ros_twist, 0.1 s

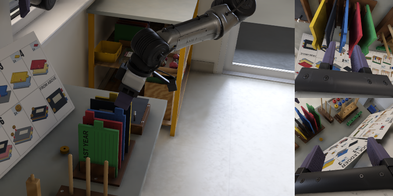R 434 -201 417, 71 42 -57, 68 -61 40, 94. L 497 148 220, 0 -34 -94, 100 0 0, 36. Base. Camera 1425 349 794, -85 -13 -51, -19 98 7

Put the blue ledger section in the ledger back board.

right_twist: {linear: {x: 0.000, y: 0.000, z: 0.000}, angular: {x: 0.00, y: 0.00, z: 0.00}}
right_gripper: {position: 0.094}
left_twist: {linear: {x: 0.002, y: -0.035, z: -0.096}, angular: {x: 0.00, y: 0.00, z: 0.00}}
left_gripper: {position: 0.022}
cmd_vel: {linear: {x: 0.000, y: 0.000}, angular: {z: 0.00}}
